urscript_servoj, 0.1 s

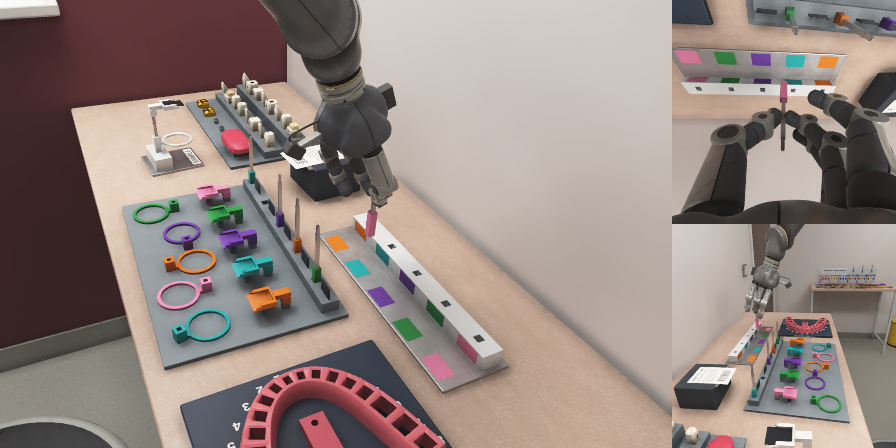R joints -3 44 14 94 -5 27 -119, 709 210 1044, 28 25 -93, -55 83 6, 0, tips 0 -14 177, 30 39 179, 0 10 177, -30 25 178. Torso joints 926. Base. Camera 722 -516 1463, -8 83 -56, 99 12 4
servoj([-0.0610, 0.7757, 0.2474, 1.6430, -0.0834, 0.4676, -2.0850])
rq_move(255)
set_thumb([0.000, -0.014, 0.177])
set_index([0.030, 0.039, 0.179])
set_middle([0.000, 0.010, 0.177])
set_ring([-0.030, 0.025, 0.178])
set_torso([0.926])
set_base([0.000, 0.000, 0.0000])

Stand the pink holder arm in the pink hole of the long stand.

servoj([0.0176, 0.8430, 0.2736, 1.5226, -0.1151, 0.5362, -2.1690])
set_thumb([0.000, 0.000, 0.171])
set_index([0.030, 0.039, 0.178])
set_middle([0.000, -0.012, 0.166])
set_base([0.000, 0.000, 0.0002])
